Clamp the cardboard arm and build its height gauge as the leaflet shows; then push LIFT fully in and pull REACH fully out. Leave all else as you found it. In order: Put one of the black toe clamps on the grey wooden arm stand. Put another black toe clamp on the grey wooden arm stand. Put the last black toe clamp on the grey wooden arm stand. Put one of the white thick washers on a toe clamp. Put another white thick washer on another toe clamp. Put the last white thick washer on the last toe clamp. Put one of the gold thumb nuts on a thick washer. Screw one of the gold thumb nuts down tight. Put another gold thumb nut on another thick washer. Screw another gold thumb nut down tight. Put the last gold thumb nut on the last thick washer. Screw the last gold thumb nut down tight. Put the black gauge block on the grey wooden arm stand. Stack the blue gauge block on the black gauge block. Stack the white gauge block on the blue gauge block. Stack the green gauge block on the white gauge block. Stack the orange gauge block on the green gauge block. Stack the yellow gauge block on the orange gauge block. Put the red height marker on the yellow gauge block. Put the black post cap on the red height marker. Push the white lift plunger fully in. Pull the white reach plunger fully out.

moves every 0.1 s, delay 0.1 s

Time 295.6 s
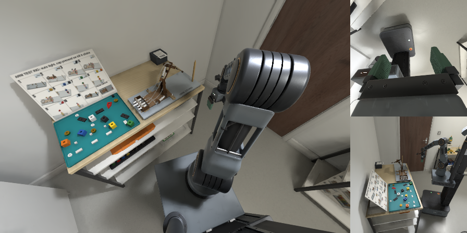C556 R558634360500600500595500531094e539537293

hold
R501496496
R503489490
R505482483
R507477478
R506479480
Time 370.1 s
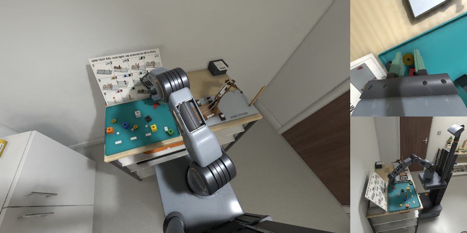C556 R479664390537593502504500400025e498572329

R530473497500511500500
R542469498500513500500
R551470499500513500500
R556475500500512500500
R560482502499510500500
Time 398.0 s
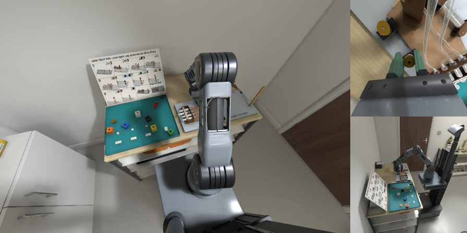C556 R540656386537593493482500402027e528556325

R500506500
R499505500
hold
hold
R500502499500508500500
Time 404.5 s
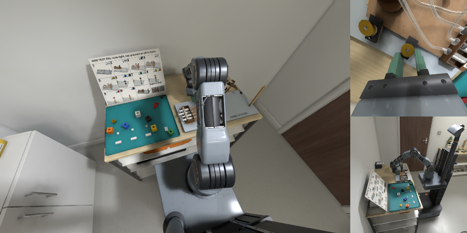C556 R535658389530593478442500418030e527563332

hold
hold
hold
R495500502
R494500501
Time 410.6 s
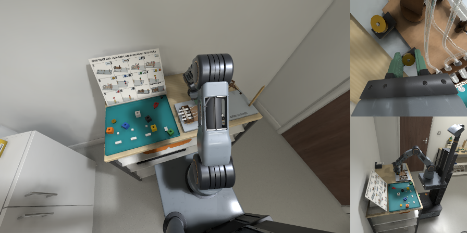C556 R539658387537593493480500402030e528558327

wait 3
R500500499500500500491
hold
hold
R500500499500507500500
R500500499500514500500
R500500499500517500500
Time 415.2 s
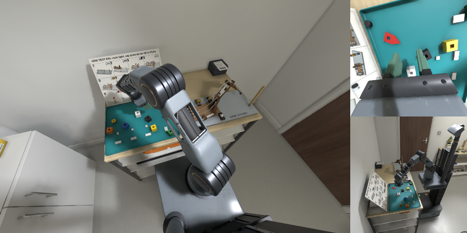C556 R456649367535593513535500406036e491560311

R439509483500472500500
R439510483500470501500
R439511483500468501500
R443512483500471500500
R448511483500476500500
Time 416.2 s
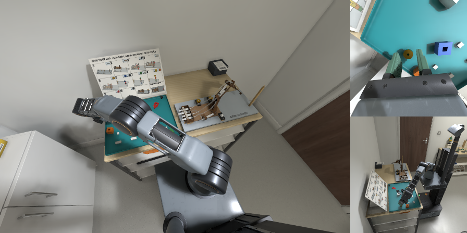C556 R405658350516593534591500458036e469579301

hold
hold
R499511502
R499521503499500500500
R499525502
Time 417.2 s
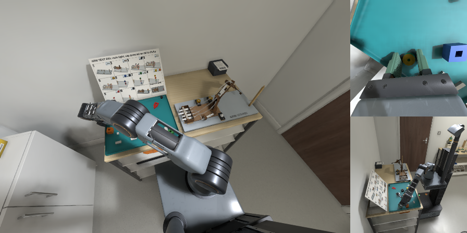C556 R405667351516593534591500458036e466585303

hold
hold
hold
hold
hold
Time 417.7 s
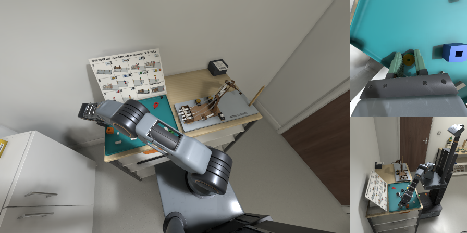C556 R405667351515593534591500458027e467585303

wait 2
R500490500
R502481500
R510478501500498500500
R521480502500495500500
R535478503500489500500
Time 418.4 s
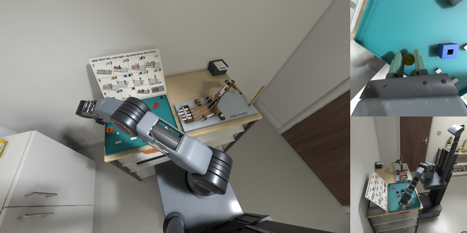C556 R407662351515593534591500459027e469580302

R546475503500483500500
R552474502500478500500
R556474502500476499500
R558476501500476499500
R558477501499477499500
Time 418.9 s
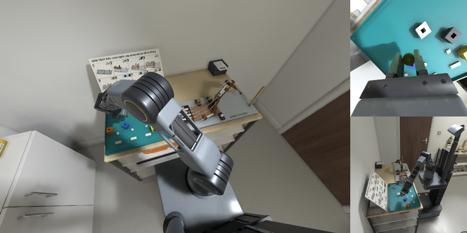C556 R433648353502593537600500495027e493550298

R559479501499478499500
R560481501500479500500
R561483500500480500500
R562484499500481499500
R561486500500481499500
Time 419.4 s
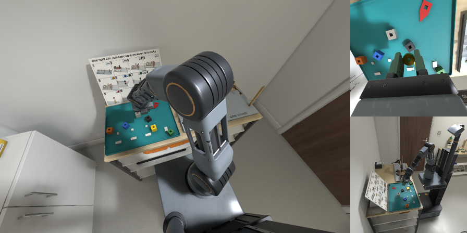C556 R461638354488593535595501530027e514539290

R560488500500481499500
R558490500499481499500
R557491499499482499500
R559493499499482500500
R562495499500481500500
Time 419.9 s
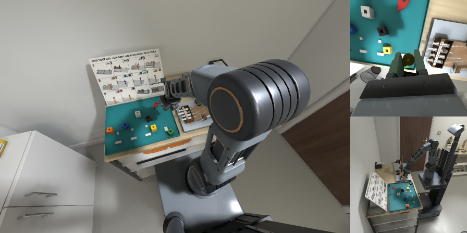C556 R493632354477593529579500561027e530534278

R563498499500480500500
R564500499499479499500
R564502499499478499500
R563505500499478499500
R562509500499477500500
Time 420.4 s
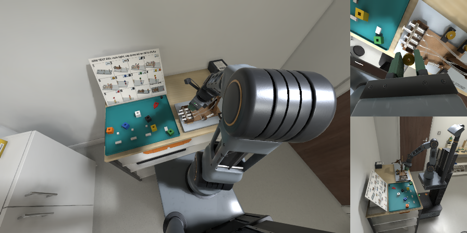C556 R526631354468593519551500586027e534534277

R563512501499475500500
R562517502500475500500
R560522504500476499500
R553528508499480499500
R544533512499485500500
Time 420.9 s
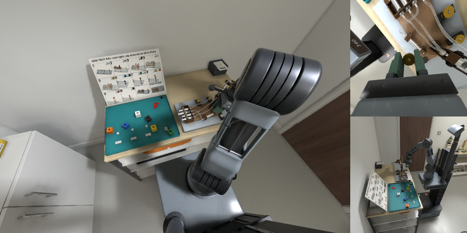C556 R560640355463593503507500600027e549541299

R531533514500491500500
R516526513
R505515509500499499500
R501506505
hold
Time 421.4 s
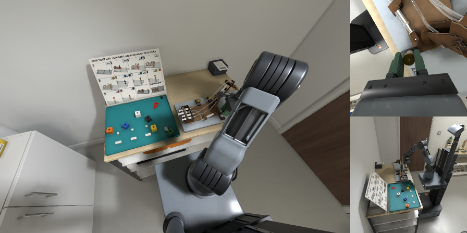C556 R571652361463593498495500600027e557548309

R500500500
hold
R499502500
R498503499500501500500
R498504499
R499504500
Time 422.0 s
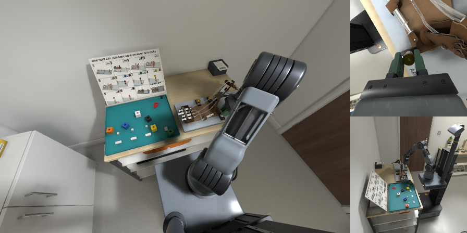C556 R571653361463593498496500600027e557549309

R500505501
R500506500
R500506500
R500506500
R500505500
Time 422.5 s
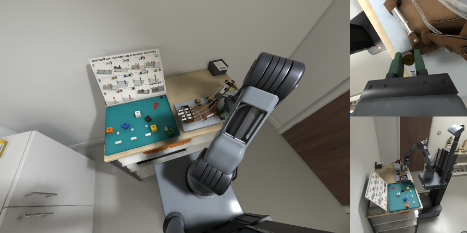C556 R571656361463593498496500600027e558550311

R500504500
R500500500
hold
hold
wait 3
R500500501500508500500
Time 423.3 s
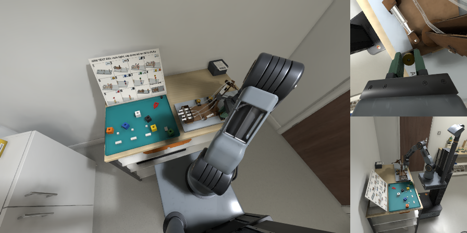C556 R571657361463593498496500600027e558550311

R500500501500516500500
R500500501500520500500
R500500501500519500500
R500500501500519500500
R500500501500519500500
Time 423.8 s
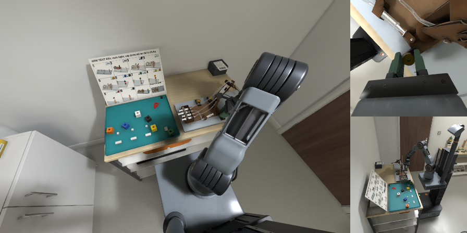C556 R571657361464593508522500598027e558549309

R500500502500520500500
R500500502500518500515
R500500501500511500503
R502500500500503500500
R513502496500493501500
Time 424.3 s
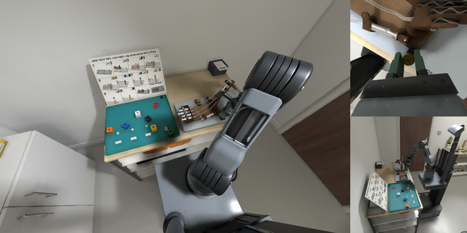C556 R571657362468593519551500586031e557547306

R519504493500487501500
R498504503501490500500
R471502515
R469500512
R489500501500500500500
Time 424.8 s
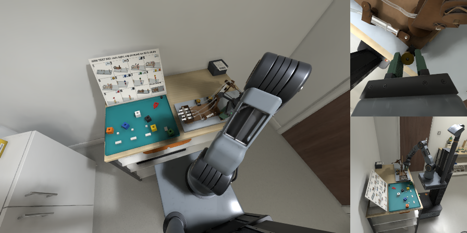C556 R570658362465593515539500592031e557548309

R518500488
R536500482
R531500488
R511500500
R481500513
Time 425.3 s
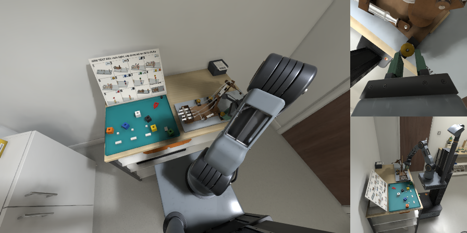C556 R577658359465593515539500592030e560549307

R462500518
R468500513
R489500501
R518500488
R537500482
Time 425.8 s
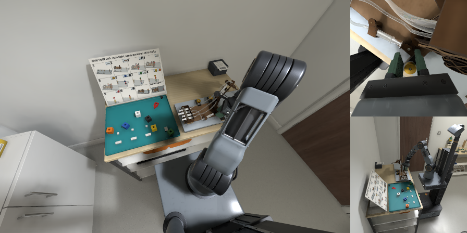C556 R567658362466593515539500592030e557548308

R531500488
R511500499
R481500513
R463500518
R469500513
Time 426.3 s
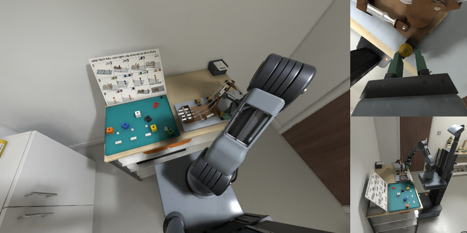C556 R572658362465593515539500592030e557548309

R489499502
R518499488
R537500482
R531500488
R510500500
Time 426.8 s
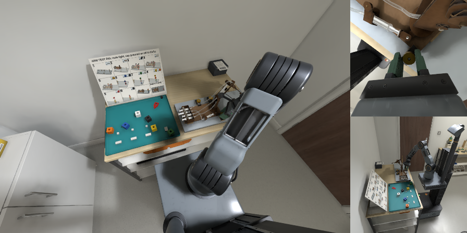C556 R576658359465593515539500592030e561549307

R481500513
R463500518
R469500513
R489500502
R518500488
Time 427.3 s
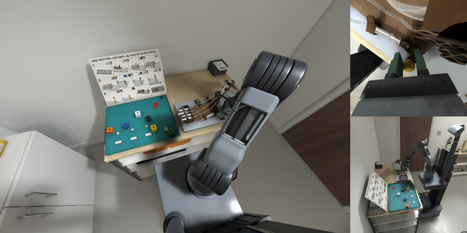C556 R567658363466593514539500592030e556548309

R537500482
R530500488
R511500499
R481500513
R463500519
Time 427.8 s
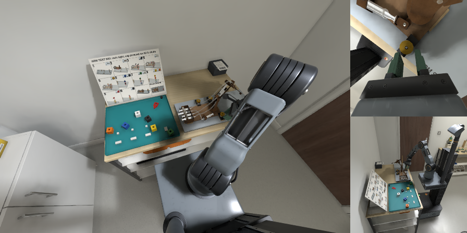C556 R577658359465593515539500592030e561549307

R469500513
R489500501
R518500487
R537499482
R531500488
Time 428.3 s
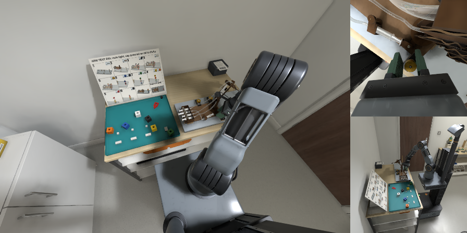C556 R570658361466593515539500592030e557548308

R511500499
R481500513
R463500519
R469500513
R489500502
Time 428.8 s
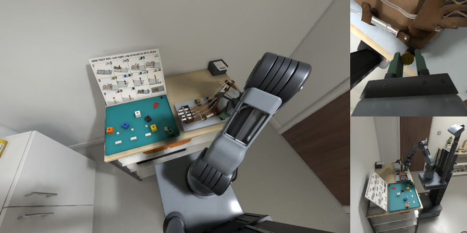C556 R570658362465593514539501592031e557548309

R518500489
R536499482
R526499489
R505500500
R495500504
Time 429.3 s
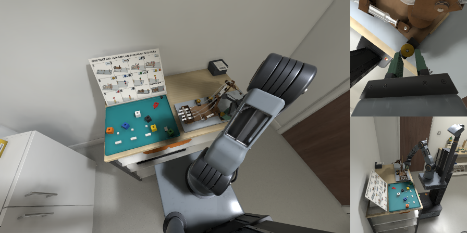C556 R576658359465593515539500592030e560548307

hold
R500500500
hold
R501500500
R505500499
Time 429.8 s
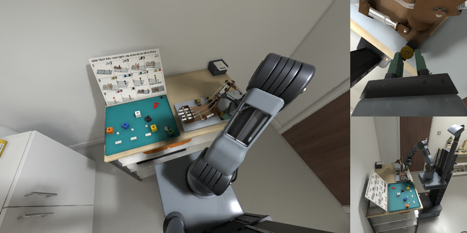C556 R575658360465593515539500592030e560548307

R506500500
R486500509
R466500516
R469500513
R489500501
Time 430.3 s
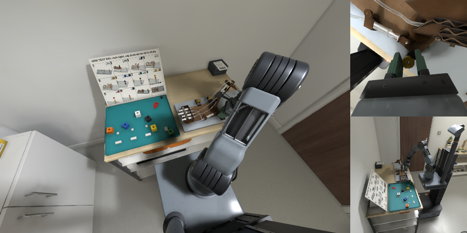C556 R568658363465593514539500592030e558548309

R518500488
R537499482
R531500488
R510500500
R481500513
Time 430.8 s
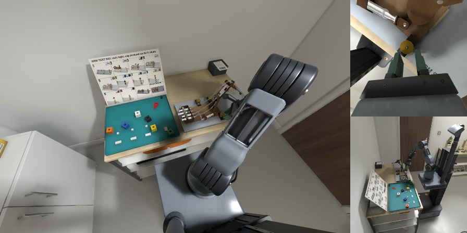C556 R577658359465593515539500592030e561549307

R463500518
R469500513
R489500501
R518500488
R537499482
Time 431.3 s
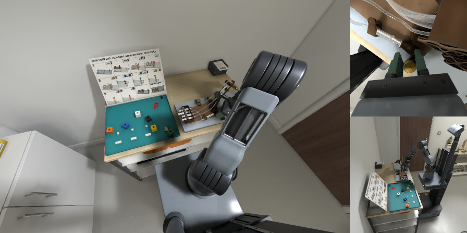C556 R568658362466593514539500592030e556548308

R530500488
R510500499
R481500513
R463500519
R470500512
